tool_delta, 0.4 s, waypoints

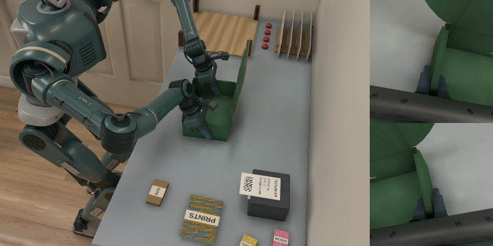R 83 970 874, 46 88 -9, -21 1 -98, 10. L 127 973 1100, 43 90 -7, -18 1 -98, 9. Base. Camera 995, 0 72 69, 100 0 0

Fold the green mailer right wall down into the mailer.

R490504521500501500497 L499500505502505501491 B500500500
